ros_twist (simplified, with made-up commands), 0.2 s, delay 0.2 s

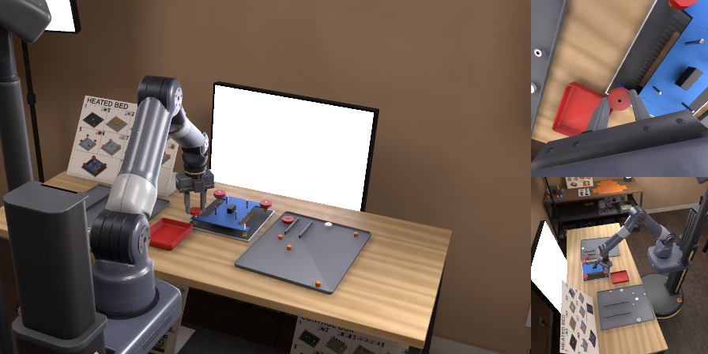R 576 84 63, 0 0 -100, 71 -70 0, 38. Base. Camera -966 -744 976, 85 33 -42, 37 -93 3

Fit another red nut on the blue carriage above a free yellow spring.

twist: {linear: {x: 0.001, y: 0.000, z: -0.026}, angular: {x: 0.00, y: 0.00, z: 0.00}}
gripper: {position: 0.028}
cmd_vel: {linear: {x: 0.000, y: 0.000}, angular: {z: 0.00}}
